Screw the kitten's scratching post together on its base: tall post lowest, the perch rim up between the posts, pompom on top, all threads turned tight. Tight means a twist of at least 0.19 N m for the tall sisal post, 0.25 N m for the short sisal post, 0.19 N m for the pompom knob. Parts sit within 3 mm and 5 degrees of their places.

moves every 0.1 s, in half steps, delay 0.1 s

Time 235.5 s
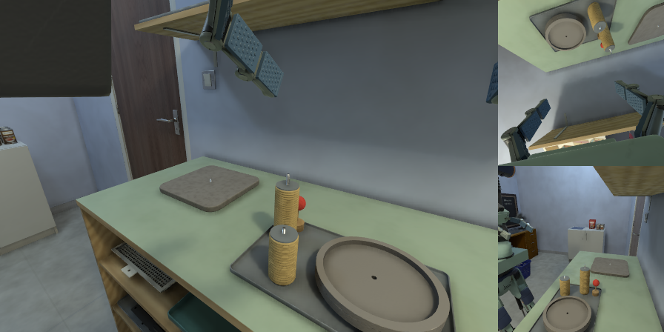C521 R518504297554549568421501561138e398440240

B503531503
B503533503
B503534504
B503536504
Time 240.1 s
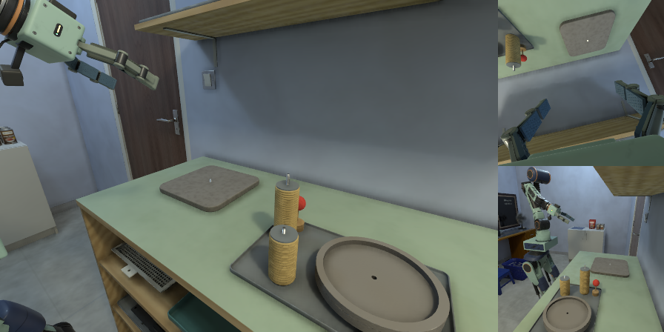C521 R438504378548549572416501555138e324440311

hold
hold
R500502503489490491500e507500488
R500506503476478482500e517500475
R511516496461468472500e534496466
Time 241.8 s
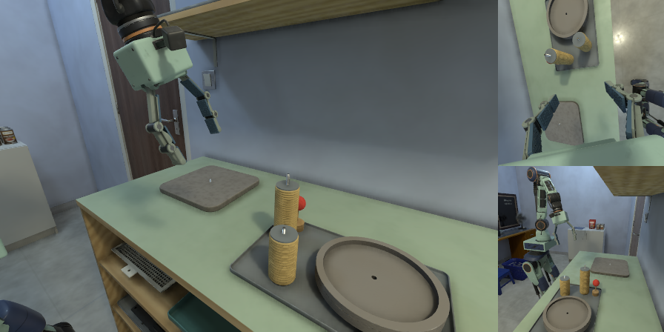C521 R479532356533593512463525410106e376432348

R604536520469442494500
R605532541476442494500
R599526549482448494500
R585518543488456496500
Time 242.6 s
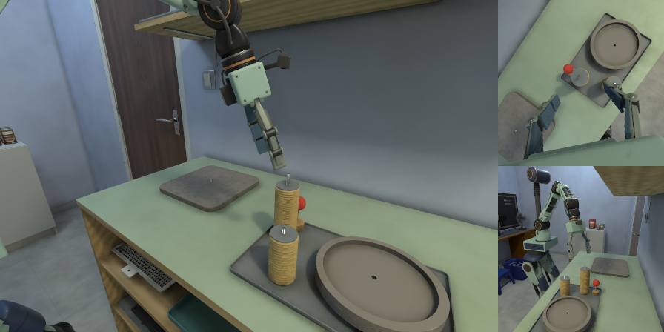C521 R511540368533594507523500403101e405448365

hold
R506518499
R514538501
R522558502500502500500
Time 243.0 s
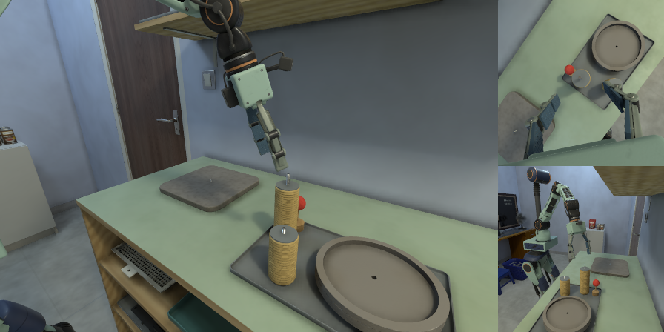C521 R513544368533594508523500403100e407449365

R525568504501502498488
R528576504
R528574504501500498480
R525568504
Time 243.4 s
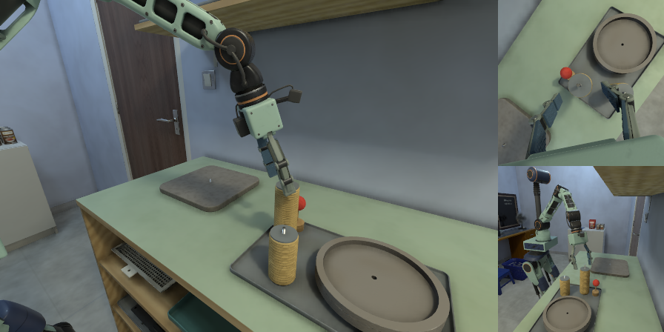C521 R519559369534594508522501402080e416457367

R520558503
R515542504
R510528503
R504514501
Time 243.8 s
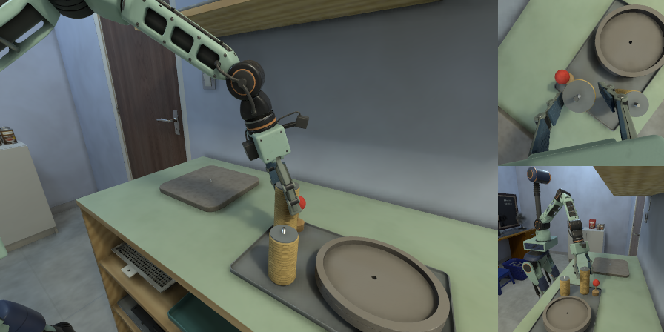C521 R522569370534594508522501402080e421463368

R500506500500500500497
R500500500
R500500500500500500460
R500500500500500500460
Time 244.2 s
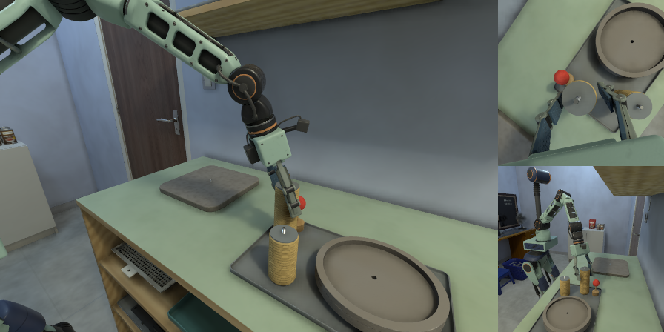C521 R522570370534594508522501402071e421463368

R500500500500500500460
R500498500500500500460
R500498500500500500490
R500500500500500500490
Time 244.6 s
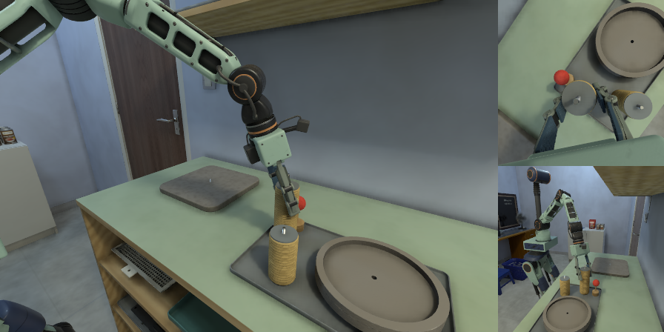C521 R522570370534594508522501402056e421463368

R500500500500500500490
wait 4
R498476503
R494450511e477482510
R480428530498496499500
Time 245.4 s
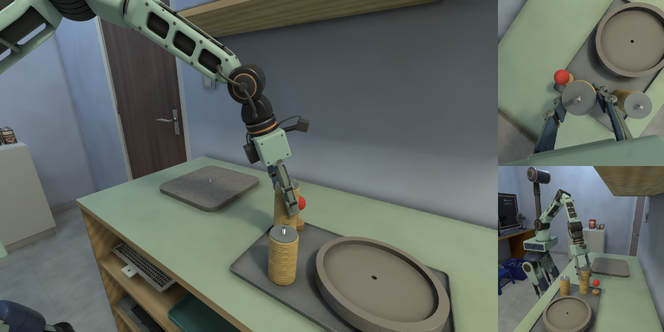C521 R522567370534594508522501402056e419461368

R464426553498488499500
R447440578500480500500
R438464593500470500500
R430486603500464500500
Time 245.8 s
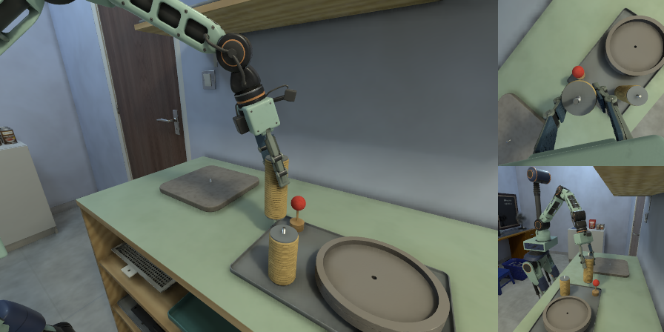C521 R513553383533594512533500405056e408453371

R430496603502464501500
R430500603502464501500
R432500601502464501500
R428502603502464501500e472494516
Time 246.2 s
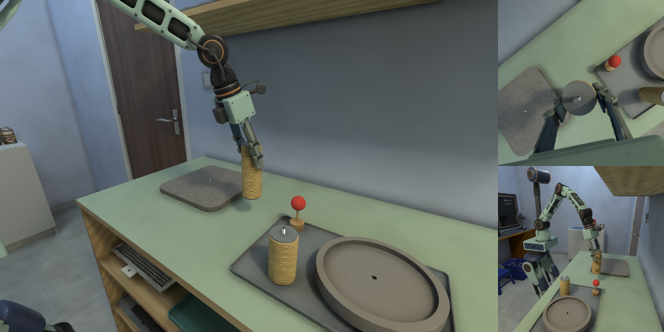C521 R498553406529594520557500418056e401449372

R429502602500464500500
R429504604500464500500
R432504601500466500500
R435508594502472501500
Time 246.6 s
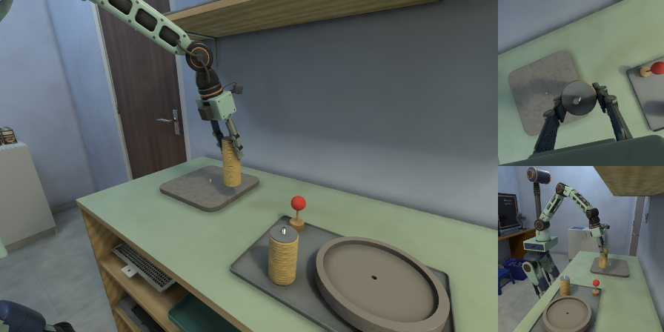C521 R483554428523594527577500436056e395449376

R443508583502480501500
R458508561502490501500
R470504542
R487500520
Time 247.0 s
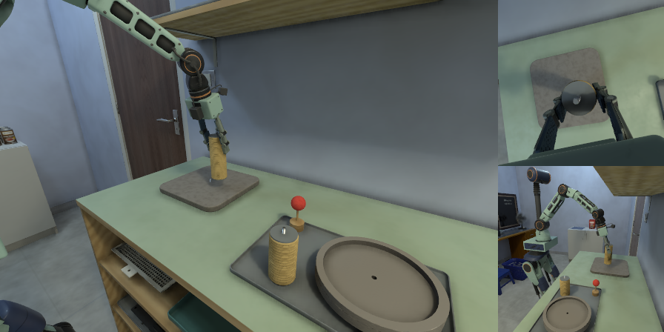C521 R471556444519594530584500446056e393450381

hold
R501500498500498500500
hold
R498498499
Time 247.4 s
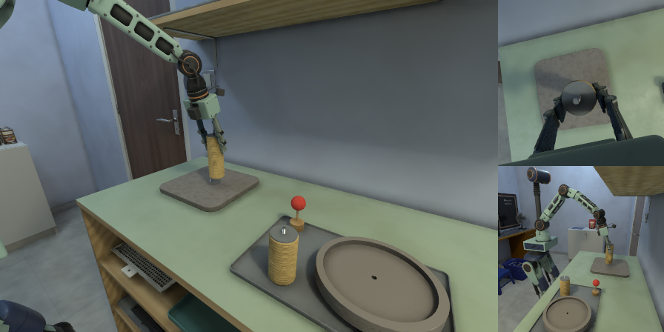C521 R470556446518594530584501446056e393451381

R497498500
R493498509
R487498520
R478500531
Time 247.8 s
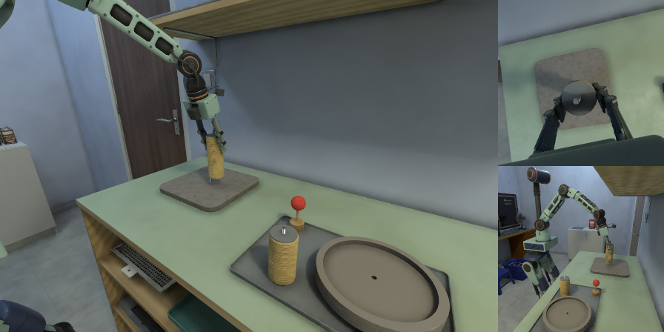C521 R469556447518594530584501446056e392451382

R472502536499500502500
R473508535
R481514528
R489518514
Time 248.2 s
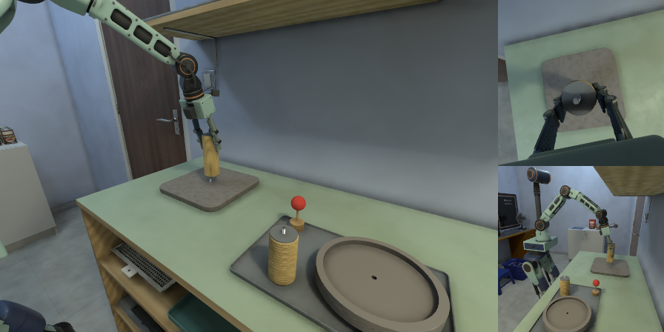C521 R464558454518594529584501446056e390453386

R496516505
R498510499
R500502500
hold
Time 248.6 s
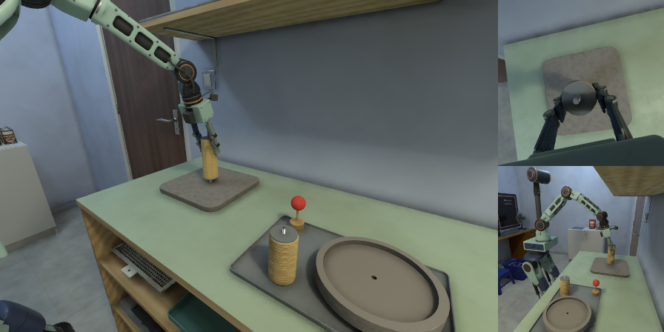C521 R463561456518594530584501446056e391454387

hold
hold
R498500499
R498502499
R500504500
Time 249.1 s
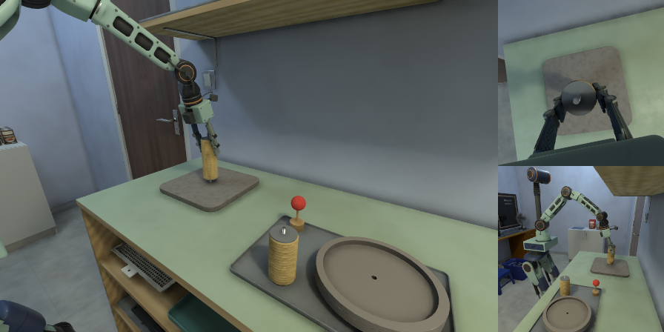C521 R463561456518594530584501446056e391454387

R500506500
R500506500
R500506497
R500508497
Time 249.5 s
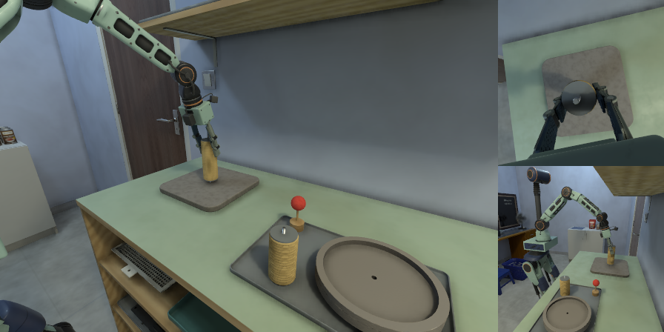C521 R463562456518594530584501446056e391454387

R500512497
R500498500
hold
hold
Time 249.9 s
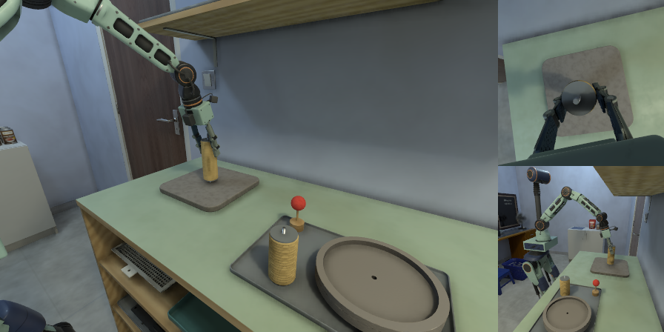C521 R463562456518594530584501446056e391454387

hold
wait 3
R501494498
R500492497
R500492497
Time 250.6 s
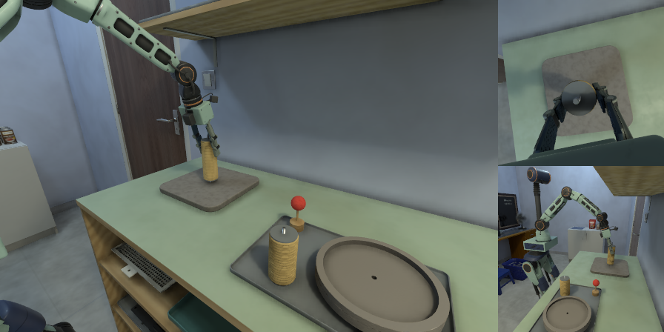C521 R463562455518594530584501446056e391454387

R498498499
R498502499
R498506499
R500508500
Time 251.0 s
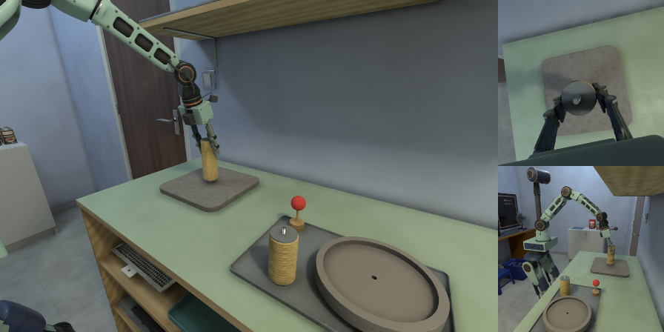C521 R463562455518594530584501446056e391454387

R500508500
R501508498
R500506497
R501506498
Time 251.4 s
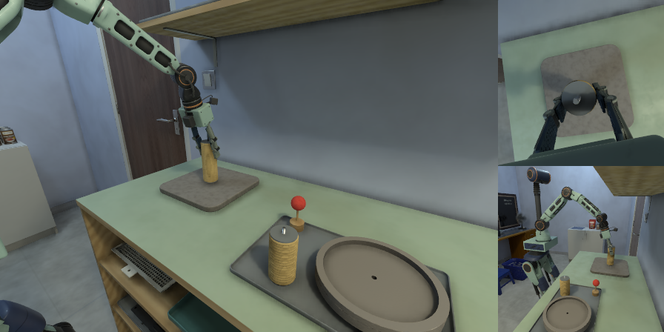C521 R463564455518594530585501447056e391455387

R501506498
R500498500
R501498498
hold
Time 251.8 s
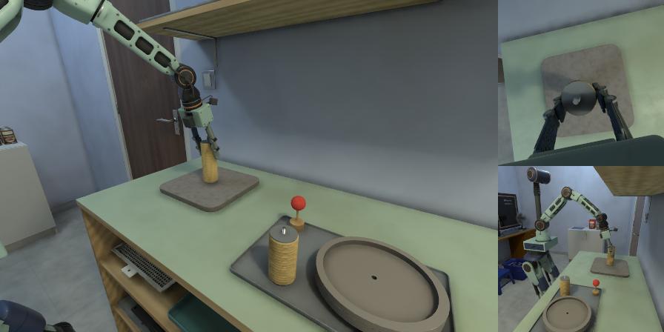C521 R463564455518594530585501447056e391454387

hold
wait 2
R502498497498526499500
R502500497498556499500
R502500497498580499500
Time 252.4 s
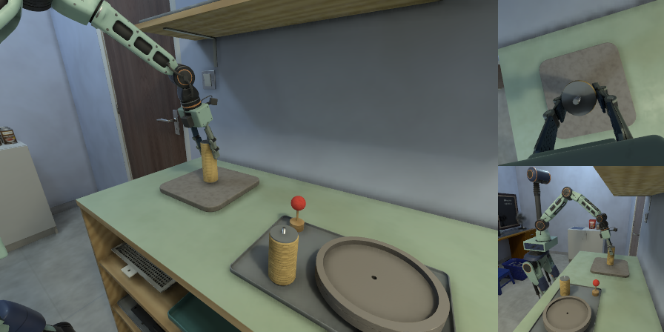C521 R463564455523594526573501431056e387455390

R504500495498596499500
R504500495498602499500
R504498495498604499500
R505498496497606498500
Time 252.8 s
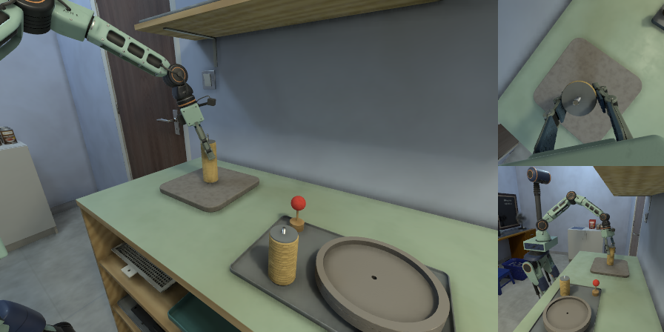C521 R463564455533594504508502400056e373466405

R504498498497606498500
R501498498497602498500
R501498498497596498500
R501498498497562498500e535560520
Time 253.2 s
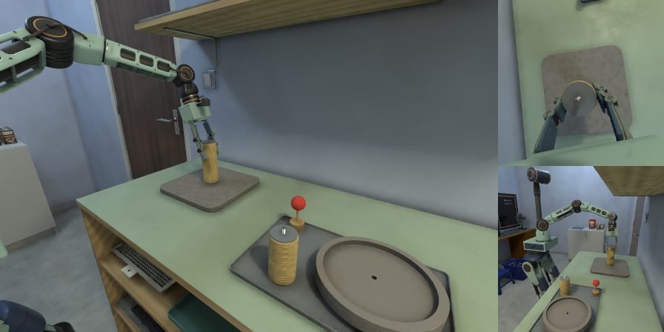C521 R463564455526594480436501423056e377484414

R501500498498526499513
R501500498500510500500
R501500498500498500500
R500502503502454501500
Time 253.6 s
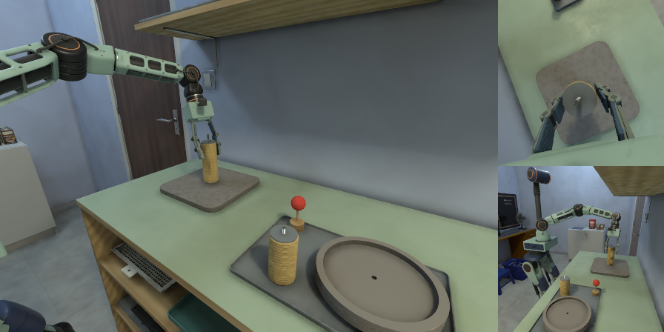C521 R463564454524594476428501431069e379488416

R500500503502410504500
R497498500502388507500
R500500500501382508500
R500502503500384510500e534424440
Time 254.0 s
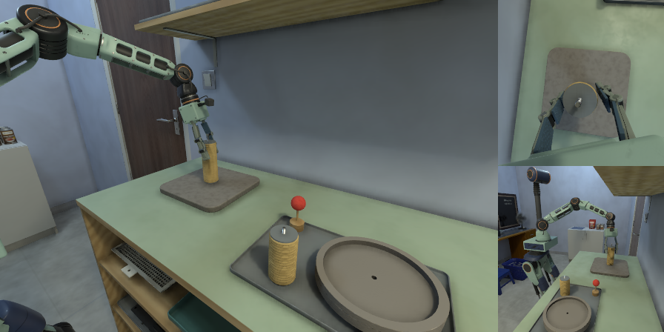C521 R463564455530595499495501400069e375470407

R499500504497384513500
R498500503495384514500
R499500502492384514500
R499500502490386513500e573506471
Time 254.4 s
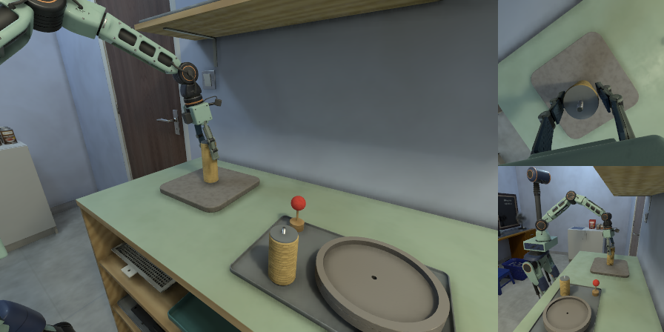C521 R463565455515598515573499431069e389462396

R499500502487384510500
R497500500485384506500
R498500499486384502500
R498500499488384499500
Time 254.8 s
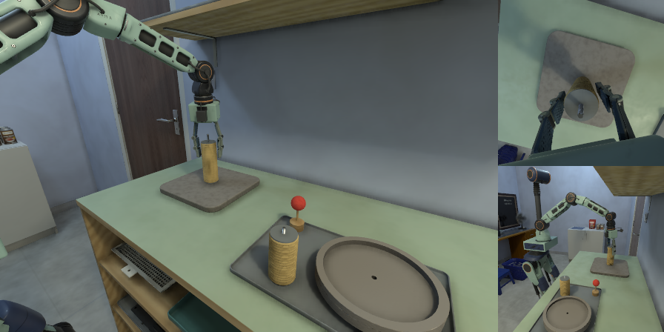C521 R463564455500600509599499511069e401467393

R500502500490384497500
R500502500491384495500
R500500500494384495500e510508500
R498500499498386496500
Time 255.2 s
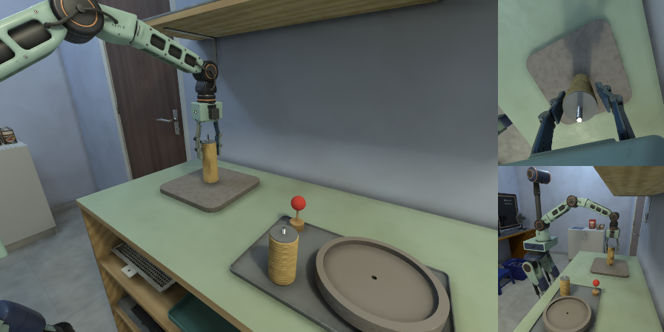C521 R463564455499600501556500583069e406470393

R500500500500384497500
R500500500500384500500
R500500500502390501500
R500500500502412501500
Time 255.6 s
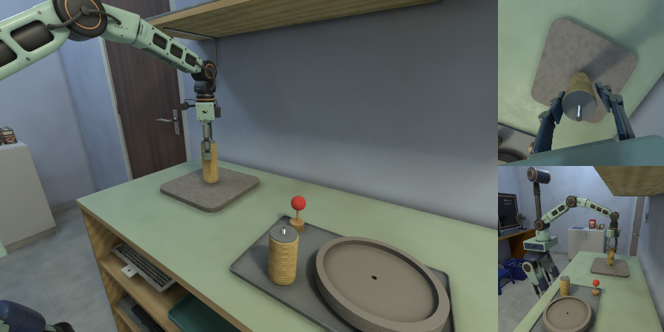C521 R463565455500600500475500597069e410470390

R500500500500436500478
R499500502500462500500
R500500500500482500500
hold
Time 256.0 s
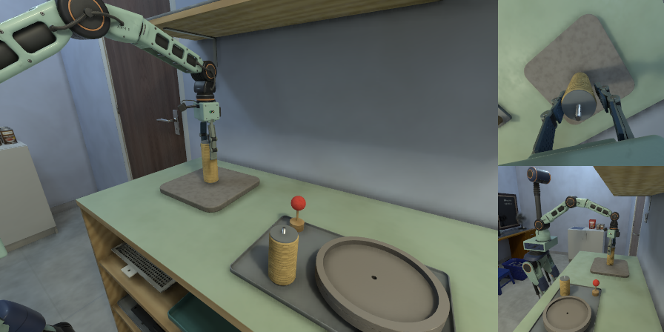C521 R463564455500600500444501583056e411470389

R498500503502498501500
hold
hold
hold
hold
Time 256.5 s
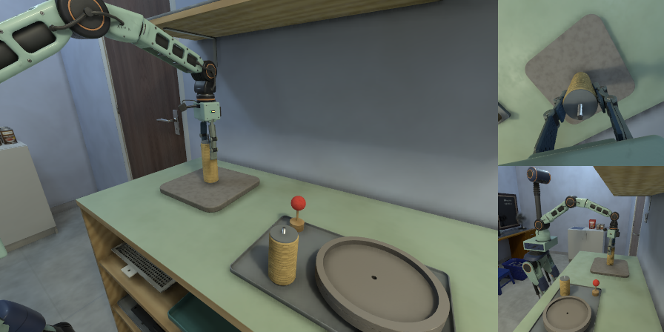C521 R463564455500600500443501582055e411470389

R498500503500548500500e487500510
R499500502500596500500
R497502500500614500500
R497502500500616500500
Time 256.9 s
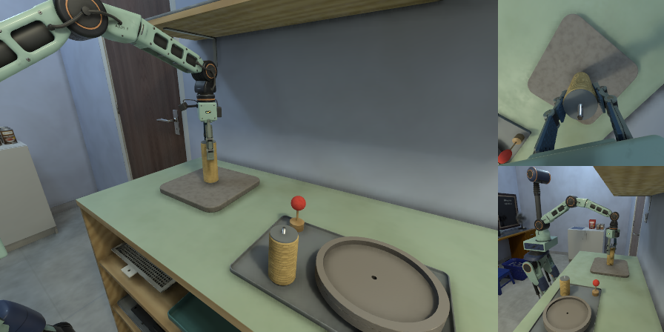C521 R463564455500600500495500600055e409470391

R499502502498616499500
R499502502498616499500
R499502502498614499500e476504522
R499500502498616499500
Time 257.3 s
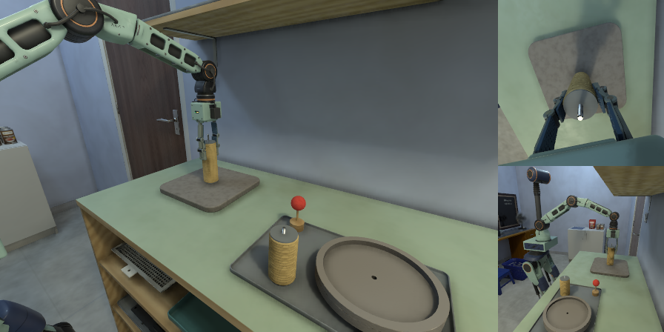C521 R463565455500600501572500569055e405470394

R499500502498616499500
R499500502498616499500
R499500502498616499500
R500500503498616499500
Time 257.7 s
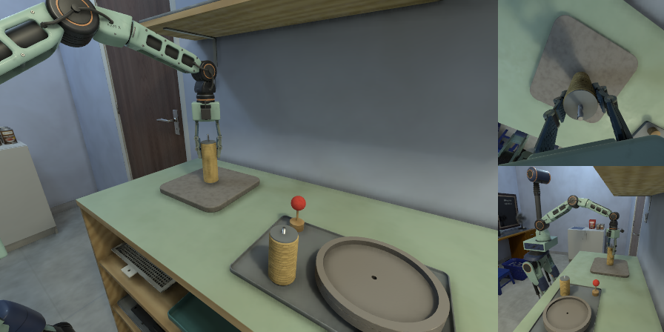C521 R463565455500600500600500490055e401471398

R500500503498614499500
R500500503498614499500
R500500503500614497500e477510520
R502500501500616497500
